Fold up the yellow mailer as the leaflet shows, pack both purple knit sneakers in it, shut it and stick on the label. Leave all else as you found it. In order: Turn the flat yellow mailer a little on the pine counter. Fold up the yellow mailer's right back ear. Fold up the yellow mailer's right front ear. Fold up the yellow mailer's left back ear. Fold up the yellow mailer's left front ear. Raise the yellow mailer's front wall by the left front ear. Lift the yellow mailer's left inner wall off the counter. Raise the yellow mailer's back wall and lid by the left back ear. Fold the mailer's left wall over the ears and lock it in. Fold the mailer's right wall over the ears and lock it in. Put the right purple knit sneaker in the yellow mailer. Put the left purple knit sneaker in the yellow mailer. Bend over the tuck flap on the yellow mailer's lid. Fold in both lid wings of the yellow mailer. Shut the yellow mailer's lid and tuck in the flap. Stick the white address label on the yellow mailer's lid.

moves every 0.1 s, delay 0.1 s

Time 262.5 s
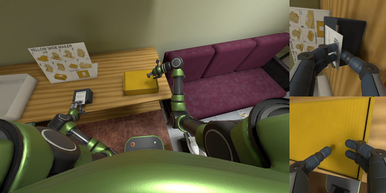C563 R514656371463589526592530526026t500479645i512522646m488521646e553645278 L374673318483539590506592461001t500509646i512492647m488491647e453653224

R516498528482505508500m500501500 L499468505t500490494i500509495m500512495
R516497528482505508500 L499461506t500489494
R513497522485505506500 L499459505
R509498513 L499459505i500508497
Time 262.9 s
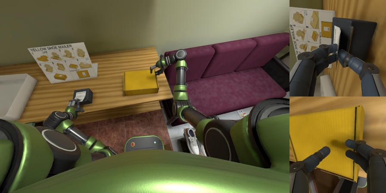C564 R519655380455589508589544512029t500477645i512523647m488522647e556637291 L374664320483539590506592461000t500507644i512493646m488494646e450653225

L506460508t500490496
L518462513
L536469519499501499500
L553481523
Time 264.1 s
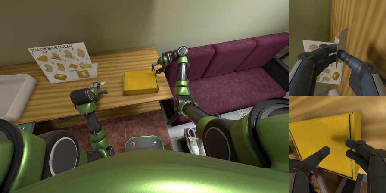C564 R521654384453588502588547506029t500477645i512523647m488523647e558633296 L420644341485544589506590456000t500507644i512494646m488494646e444653227

L573498528
L573497528499502499500
L573497528499502499500
L572498527500503499500
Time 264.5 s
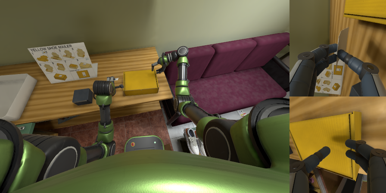C564 R521654384453588502588547506029t500477645i512523647m488523647e557633296 L448642353487546588506589455000t500507644i512494646m488494646e445653241

L572498527500503499500
L572498527
L569498525499502499500
L564500521498502499500
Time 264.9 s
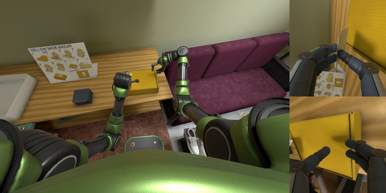C564 R521654384453588502588547506029t500477645i512523647m488523647e557633295 L473642363489546588506589454000t500507644i512494646m488494646e454650254

L557503515497502499500
L549506510497501500500
L535506505497500500500
L520504501
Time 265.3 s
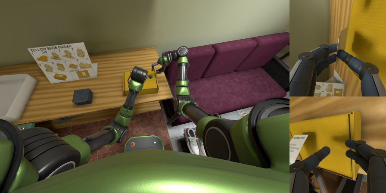C564 R521654384453588502588547506029t500477645i512523647m488523647e557633295 L492643368490549587505587451000t500507644i512494646m488494646e462646261

L507502499
L501501498500501500500
hold
hold
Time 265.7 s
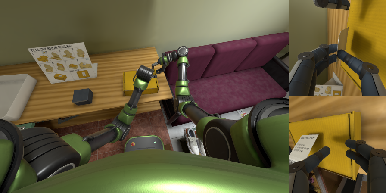C564 R521654384453588502588547506029t500477645i512523647m488523647e557634295 L495643368490550586505586450000t500507644i512494646m488494646e463645262

hold
L499507499500501500500
L499513500500502499500
L499518499
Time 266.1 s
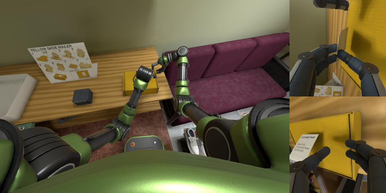C564 R521654384453588502588547506029t500477645i512523647m488523647e557634295 L495645369492550586505586450000t500507644i512494646m488494646e462646261

R496500498 L500519498
R481501497 L501520493499501500500
R464502496 L501521488497501500500
R451503495 L501521485495500500500
